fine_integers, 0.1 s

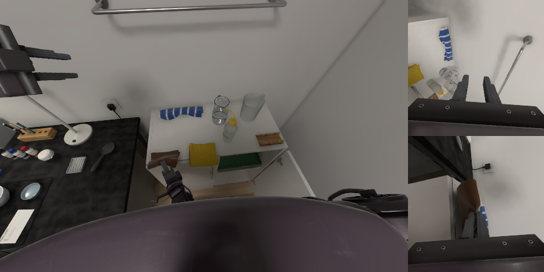R 381 159 418, 88 43 -21, 23 0 97, 3. L 470 284 857, 76 -38 -53, 57 0 82, 29. Base. Camera 122 -5 1040, 54 -6 -84, -11 -99 0
38069,15862,41818,11754,16911,14603,344,47050,28386,85661,16802,13712,4975,2871,0,0,0

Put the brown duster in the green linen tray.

38127,15769,43920,12581,17487,14282,294,47061,28365,85674,16804,13713,4976,2871,8,0,-1
